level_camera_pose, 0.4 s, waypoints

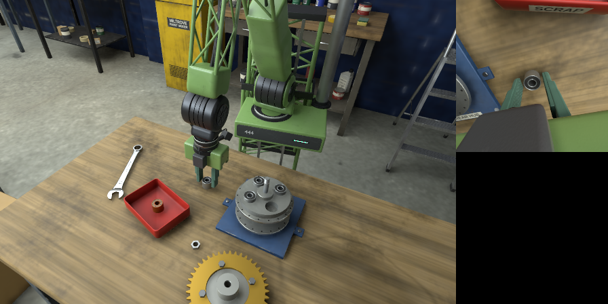R -51 602 578, -1 100 -2, -89 0 45, 38. Camera 617, 1 64 77, 100 -1 0
R487651394499600498411500545038

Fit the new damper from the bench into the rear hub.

R487651394499600498411500546000
